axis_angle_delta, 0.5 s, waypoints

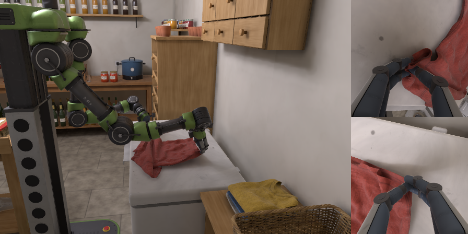R 694 -129 925, 29 18 -94, 36 -93 -7, 0, tips 0 0 145, 12 -2 146, -12 6 147. L 451 191 876, 29 -32 -90, 43 -80 42, 0, tips 0 6 145, 12 -6 147, -12 -4 146. Base. Camera 391 -1235 1484, 14 94 -32, 99 -15 1

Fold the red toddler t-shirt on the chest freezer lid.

right position: 4.8 -2.9 -2.4; rotation: 0.90 -0.01 -0.43 4.9; thumb: 0.0 2.6 -1.8; index: 0.0 -2.0 -1.3; middle: 0.0 -2.3 -1.2
left position: 0.0 0.0 0.0; rotation: 0.24 -0.97 0.04 0.8; gripper: 0.0; thumb: 0.0 -2.8 -1.8; index: 0.0 2.4 -1.3; middle: 0.0 2.2 -1.1
base: 0.0 0.0 0.0
